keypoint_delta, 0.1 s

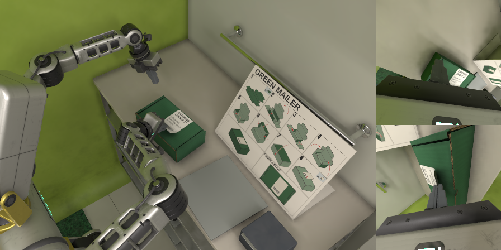R -88 937 745, 42 63 65, -48 76 -43, 0. L -123 900 938, 31 95 -4, 84 -29 -45, 0. Base. Camera 1036, 0 78 63, 100 0 0

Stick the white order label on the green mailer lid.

R500503500498504498502497502 L500500500 B500500500
